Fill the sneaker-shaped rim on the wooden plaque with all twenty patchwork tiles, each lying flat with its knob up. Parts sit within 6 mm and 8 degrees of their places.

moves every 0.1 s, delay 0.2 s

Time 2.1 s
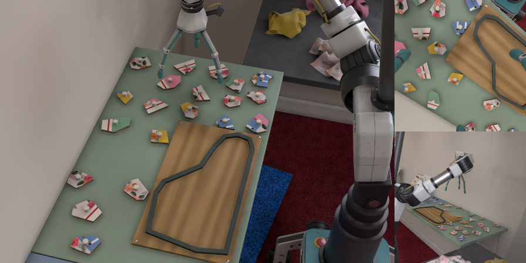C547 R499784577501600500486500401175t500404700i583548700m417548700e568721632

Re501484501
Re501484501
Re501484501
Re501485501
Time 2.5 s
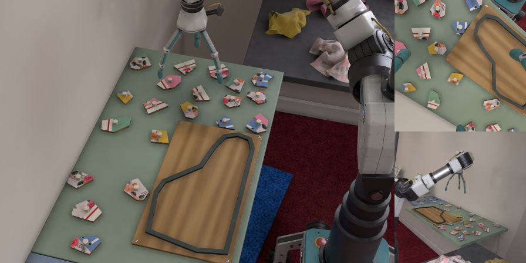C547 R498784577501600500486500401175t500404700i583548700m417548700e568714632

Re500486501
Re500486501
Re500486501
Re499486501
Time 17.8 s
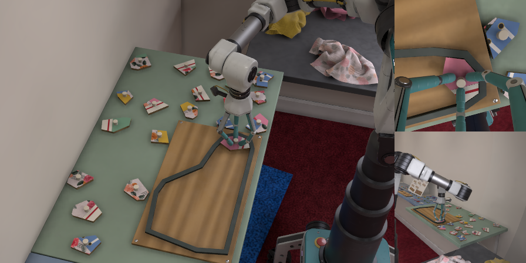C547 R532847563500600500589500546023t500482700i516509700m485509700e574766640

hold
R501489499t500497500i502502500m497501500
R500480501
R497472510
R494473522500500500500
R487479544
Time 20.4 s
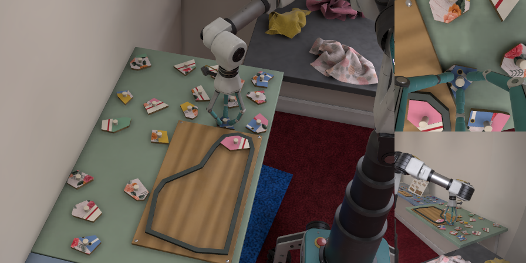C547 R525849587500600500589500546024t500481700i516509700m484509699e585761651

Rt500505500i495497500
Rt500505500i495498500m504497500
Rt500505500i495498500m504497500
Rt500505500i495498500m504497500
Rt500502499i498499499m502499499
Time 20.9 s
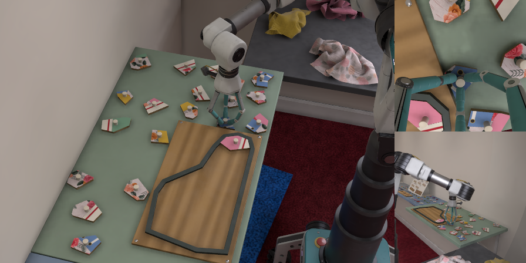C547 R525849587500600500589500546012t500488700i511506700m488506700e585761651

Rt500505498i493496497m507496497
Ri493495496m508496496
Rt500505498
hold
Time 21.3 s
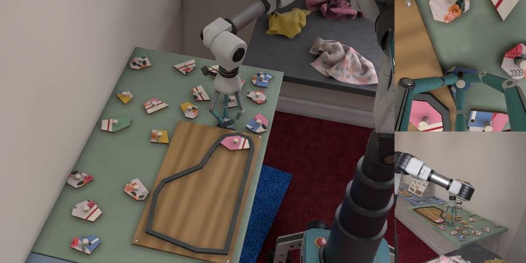C547 R525849587500600500589500546010t500489699i510506700m489506700e585761651

Ri493497498m506496498
hold
hold
R501488499
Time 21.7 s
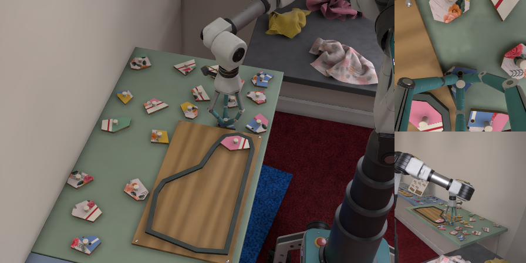C547 R525849587500600500589500546010t500490699i510506699m490506699e585761651

R500478498500499500500
R497469493500496500500
R493468486500490500500
R486471473500481500500
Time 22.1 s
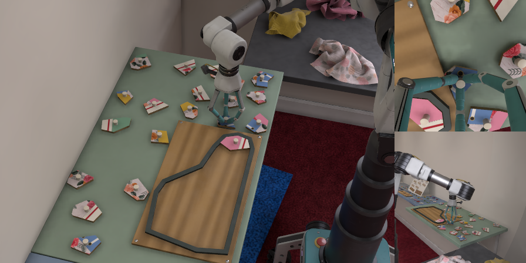C547 R525845587500600500588501547010t500490699i509506699m489506699e585759652

R478477461501471500500
R471485448501462500500
R465490440501455500500e450498456
R462493436500451500500e449496450
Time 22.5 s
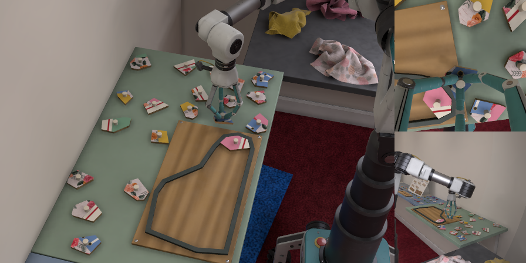C547 R519836578500600500575501566010t500490699i509506699m489506699e574758644

R462495434500450500500
R462497434500450500500
R462498434500450501500
R462499434500450501500
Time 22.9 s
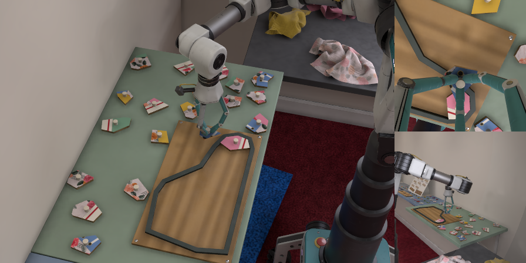C547 R506835557501600500528500596010t500490699i509506699m489506699e556757626

R463500435500450501500
R467501441500454501500
R472503449500460501500m508497498
R479508463499471501500
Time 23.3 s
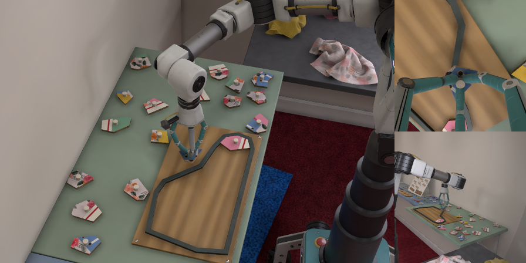C547 R492835533501600501464500593010t500490699i509506699m489506699e544755603

R486513475499481501500
R493518488500490501500
R498520495
R500514498
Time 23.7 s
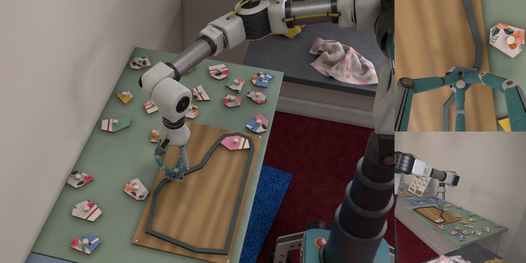C547 R486838523501600500441500581010t500490699i510506699m490507700e541755591

Rt500504499i493496497m507495497
R501501498499500501500
hold
R501499499
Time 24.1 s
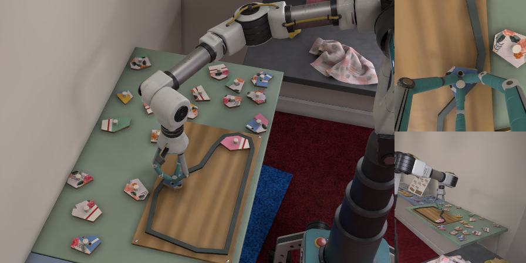C547 R485843523500600501439500579010t500490699i510506699m490506700e542757590

hold
R501500499
R502503499
R502506499
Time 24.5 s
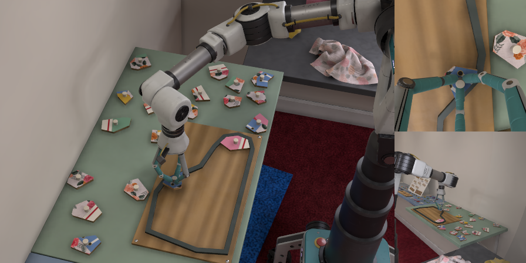C547 R485843522500600500439500579010t500489699i509505699m489506699e542757591

R502509499500499500500
R501509500
R500507501
R500504501
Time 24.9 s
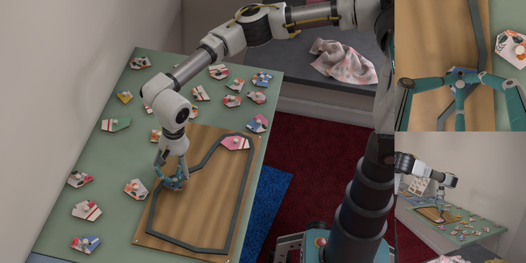C547 R486846523500600500439500579010t500489699i509505699m489506699e542759590

R500502501
Rt500502499i497498499m504498499
R501500500t500501500i500500501m500500501
Rt500499500i501501500m499501500
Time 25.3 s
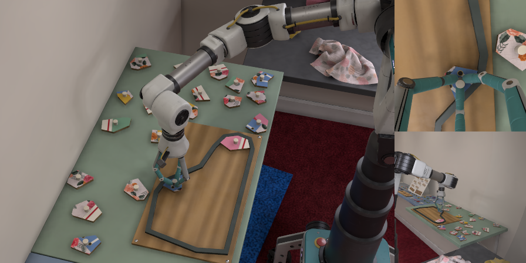C547 R485847523500600500439500579010t500489699i510505699m489506699e543759590

Rt500498500i501501500m498501500
Ri502501499
Rt500497500i502502500m497502500
Rt500496500i504502500m495503500
Rt500496500i503502500m495504500
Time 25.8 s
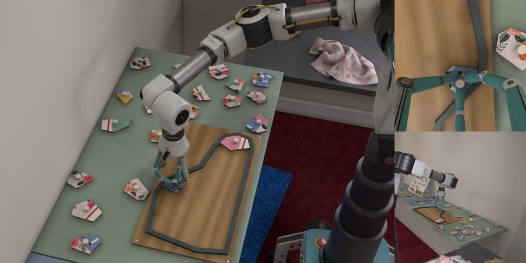C547 R485847523500600500439500579015t500486699i512507699m488507699e543759591

Rm496503500
Rm499501500
hold
Rm501499500
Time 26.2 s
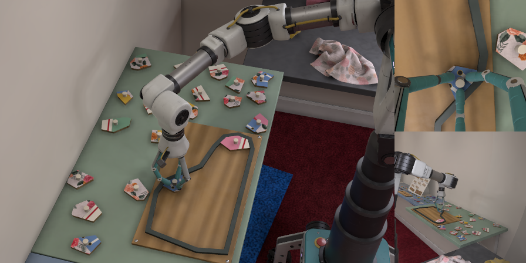C547 R485847523500600500439500579023t500482699i515509699m483510699e543759591

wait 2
R501489499t500497500i503502500m498501500
R501479500
R499472506
R497472515
R493478532
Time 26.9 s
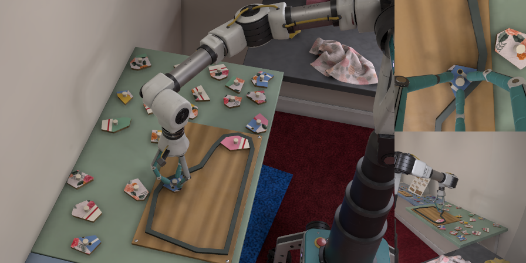C547 R485842524500600500439500579029t500479699i518510699m482510699e542757592

R490486548
R487491565
R485494574
R483495580
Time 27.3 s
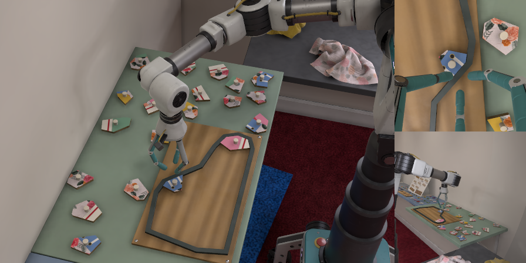C547 R483837535499600500439500579029t500479699i518511699m482510699e544754602

R482497582501500500500
R482497583
R482498582
R482499582
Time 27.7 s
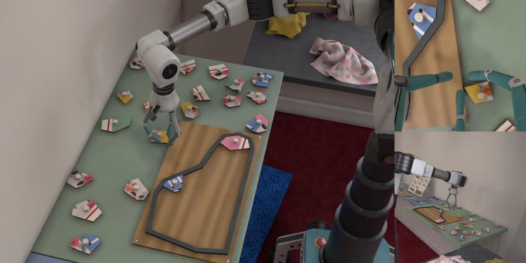C547 R477836562500600500439500579029t500479699i518511699m482510699e549751616

R483500581
R485501574
R487503564
R491509546
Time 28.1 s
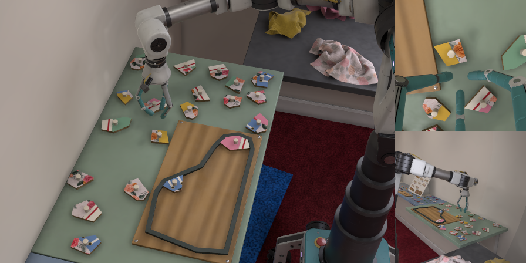C547 R471836590500600500439500579029t500479699i518511699m482510699e553750624

R494516530
R497518515
R499516506
R501510500
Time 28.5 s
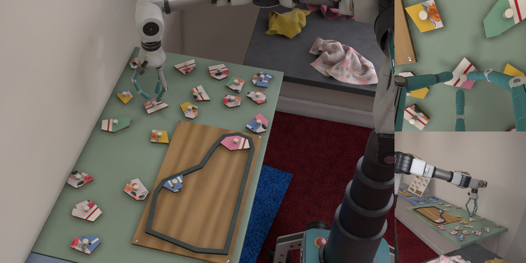C547 R467841607500600500439500579029t500479699i518511699m482510699e554751624

hold
R501500499
hold
hold
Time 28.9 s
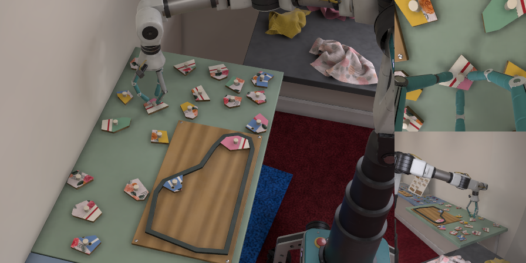C547 R467844607500600500439500579029t500479699i518511699m482510699e554753624

hold
R501505499
R501511499t500502500i498499500m502499500
R501514499t500504499i495497499m505497499
R501512499t500501500i499499500m502499500
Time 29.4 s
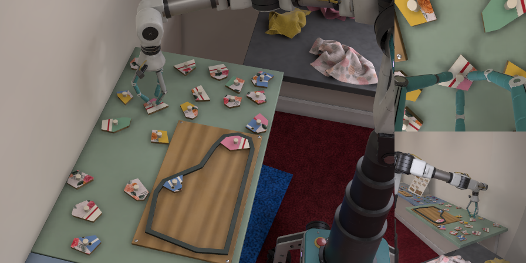C547 R467846607500600500439500579027t500480699i517510699m483510699e553754623

R501508499
hold
hold
hold
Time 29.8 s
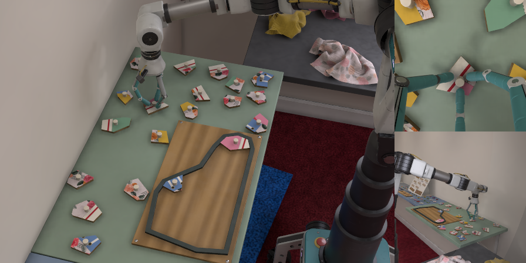C547 R467849607500600500439500579024t500481699i516509699m484509699e553755622

Rt500505500i496498500m504498500
hold
Rt500505500i496498500m504498500
Rt500505500i496498500m504498500
Rt500505500i496498500m504498500
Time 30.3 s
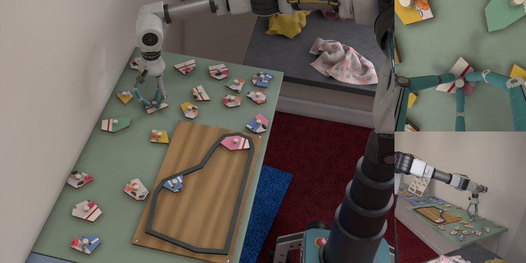C547 R467849607500600500439500579016t500486699i513507699m488507699e553755622

Rt500505500i496498500m504497500
Rt500502499i497498499m503498499
Rt500505498i493495497m507495497
hold
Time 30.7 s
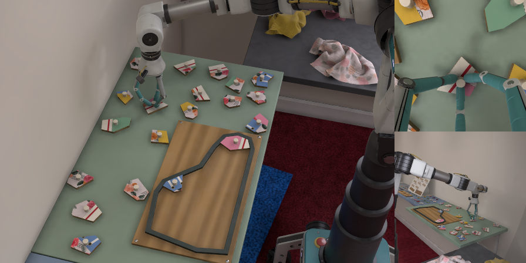C547 R467849607500600500439500579011t500489700i511507700m490506700e553755622

Ri493496497m507496497
Rm506497497
R502499499
hold
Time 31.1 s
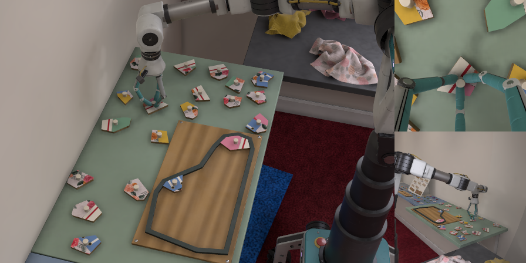C547 R467849607500600500439500579010t500489699i510506699m490505699e553755622

hold
hold
R501498499
R501492499
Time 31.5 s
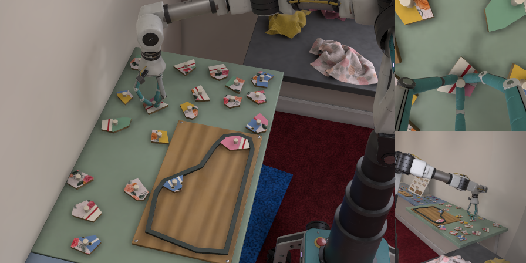C547 R467849607500600500439500579010t500489699i510506699m490506699e553755622

R501482499
R504472496
R509468493500498500500
R518469485500495499500
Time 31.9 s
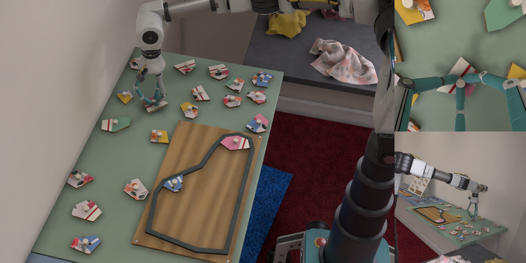C547 R467845607500600500439500579010t500489699i510506699m490506699e554753623

R529474475500491499500
R540481465500487499500
R550488458500484500500
R556492453500482500500
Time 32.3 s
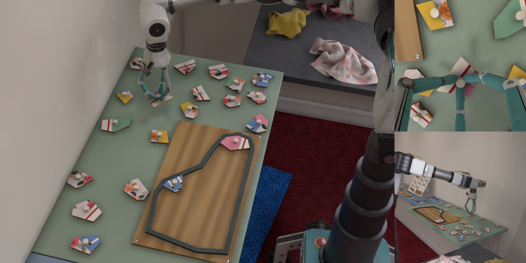C547 R475836600500600500432499573010t500489699i510506699m490506699e558750631

R559495450500481499500
R559496449500481499500
R558497449500481498500
R558498450499481498500
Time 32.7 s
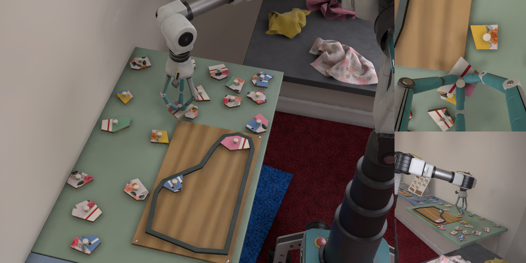C547 R493834584499600501418499557010t500489699i510506699m490506699e564750638

R559499450499481498500
R559500450499481499500
R559500449500481499500
R555501452500482499500
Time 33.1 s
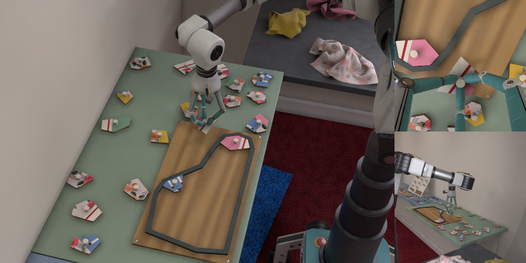C547 R515834565500600500406499535010t500489699i510506699m490506699e565751638

R550502457500484499500
R540506466500487500500
R529511476500491500500
R517516486500494499500t500505498m506498498
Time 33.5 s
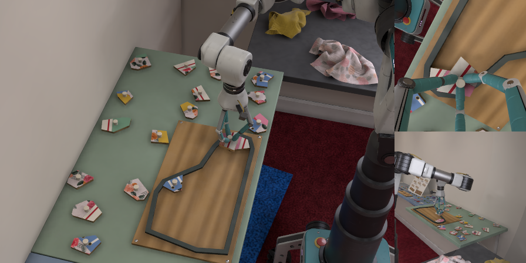C547 R530835553500600501402499519010t500489699i510506699m490506699e562753634

R508519493
R503517497
R502511498
hold
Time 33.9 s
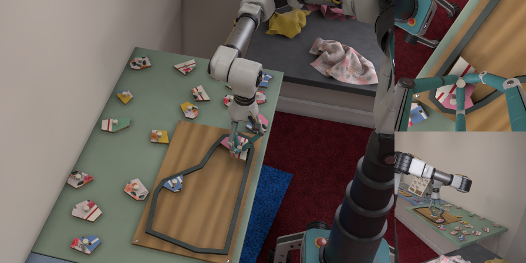C547 R534841549500600501401500514010t500490699i511506699m491506699e561757632

hold
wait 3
R500502500500504500500
R500505500500507500500
R500508500
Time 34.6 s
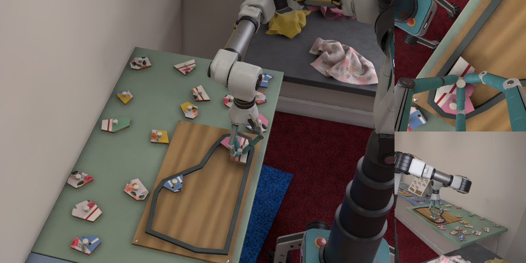C547 R534843549500600501401500514010t500490699i511506699m491506699e561758632

R501510499
R503509500
R504506501t500504499i492497497m505496498
R503502501500500501500
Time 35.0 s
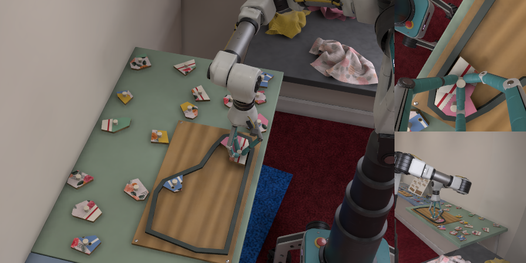C547 R534846549501600500402501519010t500490699i511506699m491506699e562760632

R502501501t500503499i494498498m504497499
Rt500501500i498499500m502499500
Rt500499500i501500500m500501500
Ri502500500m499501500
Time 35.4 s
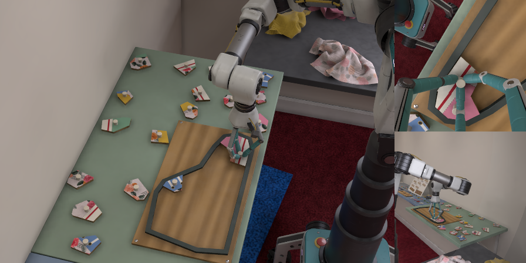C547 R535847550500600500402500519010t500490699i510507699m490506699e563760632

R501499499t500498500i502501500
Rt500497500i502501500m498501500
Rt500496500i504502500m497502500
Ri503502500
Ri502501500
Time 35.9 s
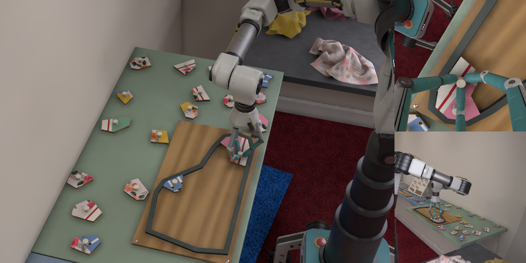C547 R535847550500600500402500520017t500486699i514508699m488508699e563760632

hold
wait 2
R501489499t500496500i502501500m497501500
R501480500t500495500m496501500
R504472505i502501500
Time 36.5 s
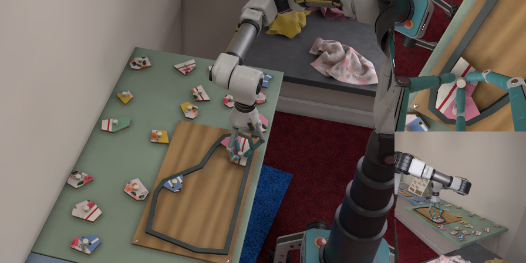C547 R535847550500600500402500519022t500483699i516509699m486509699e563760633

R508473513
R514480527
R520487541
R527493555
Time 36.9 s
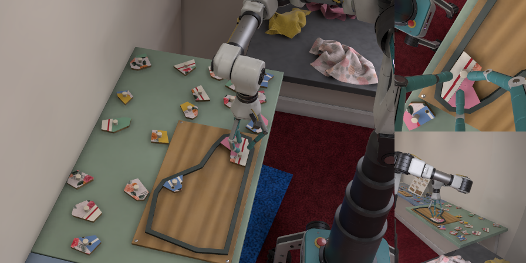C547 R537838554500600500402500520028t500479699i518510700m482510700e565755637

R531496563
R531498562
R527501554
R520508539
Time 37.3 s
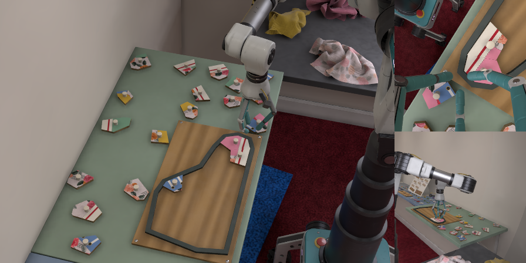C547 R547837576499600500402499520028t500479699i518510700m482510700e583750653

R513515526
R507517513
R503516505
R501510500
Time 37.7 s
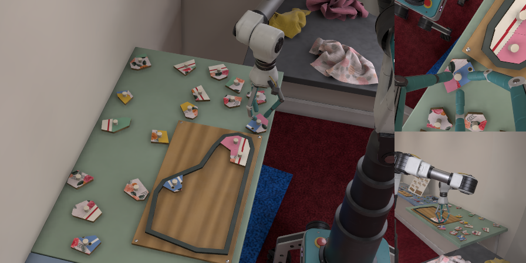C547 R552842586500600500402500519028t500479699i518510700m482510700e594749660

hold
hold
hold
R500505499
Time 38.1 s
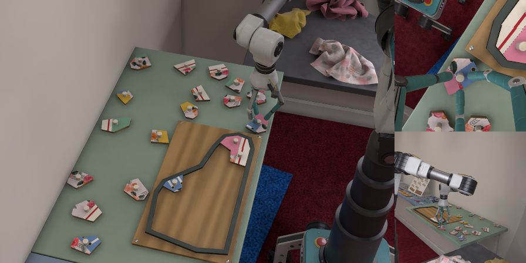C547 R552844586500600500402500519028t500479699i518510700m482510700e594750660

R500511499t500502500i499499500m501499500
R500515499t500503499i495497498m505497498
R500513499t500501500i499499500m501499500
R501508499t500503500i496498499m504498499
R501504499t500499501i502501501m498501501
